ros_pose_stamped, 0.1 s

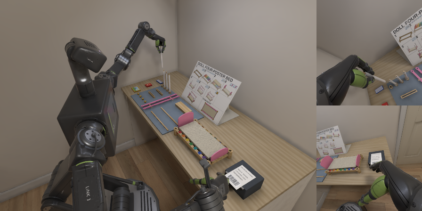R 448 -285 180, -25 71 -66, 97 18 -18, 96, tips 15 -12 123, 21 106 124, 4 106 125, -13 107 122, -28 104 102. L 401 726 330, 4 1 -100, -93 -37 -4, 4, tips 15 -36 125, 23 -52 126, 6 -57 126, -10 -40 63, -21 -39 57. Base. Camera 271 -718 839, 4 82 -57, 99 -10 -7
right_pose: {position: {x: 0.4482, y: -0.2850, z: 0.1804}, orientation: {x: -0.608, y: -0.678, z: -0.196, w: 0.363}}
right_gripper: {position: 0.0960}
right_thumb: {thumb_x: 0.0150, thumb_y: -0.0120, thumb_z: 0.1231}
right_index: {index_x: 0.0211, index_y: 0.1056, index_z: 0.1242}
right_middle: {middle_x: 0.0040, middle_y: 0.1063, middle_z: 0.1253}
right_ring: {ring_x: -0.0125, ring_y: 0.1067, ring_z: 0.1216}
right_little: {little_x: -0.0281, little_y: 0.1044, little_z: 0.1022}
left_pose: {position: {x: 0.4012, y: 0.7262, z: 0.3299}, orientation: {x: -0.828, y: 0.560, z: -0.013, w: 0.013}}
left_gripper: {position: 0.0041}
left_thumb: {thumb_x: 0.0154, thumb_y: -0.0355, thumb_z: 0.1250}
left_index: {index_x: 0.0234, index_y: -0.0524, index_z: 0.1258}
left_middle: {middle_x: 0.0063, middle_y: -0.0567, middle_z: 0.1260}
left_ring: {ring_x: -0.0099, ring_y: -0.0400, ring_z: 0.0631}
left_little: {little_x: -0.0209, little_y: -0.0394, little_z: 0.0571}
base: {forward: 0.0000, left: 0.0000, turn_left: 0.000}

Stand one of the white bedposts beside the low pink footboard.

right_pose: {position: {x: 0.4479, y: -0.2857, z: 0.1803}, orientation: {x: -0.608, y: -0.678, z: -0.196, w: 0.364}}
left_pose: {position: {x: 0.4139, y: 0.6862, z: 0.3507}, orientation: {x: -0.803, y: 0.595, z: -0.014, w: 0.012}}
left_gripper: {position: 0.0000}
left_thumb: {thumb_x: 0.0155, thumb_y: -0.0394, thumb_z: 0.1241}
left_index: {index_x: 0.0229, index_y: -0.0505, index_z: 0.1252}
left_middle: {middle_x: 0.0061, middle_y: -0.0548, middle_z: 0.1250}
left_ring: {ring_x: -0.0100, ring_y: -0.0401, ring_z: 0.0629}
left_little: {little_x: -0.0205, little_y: -0.0394, little_z: 0.0570}
base: {forward: 0.0000, left: -0.0001, turn_left: 0.000}
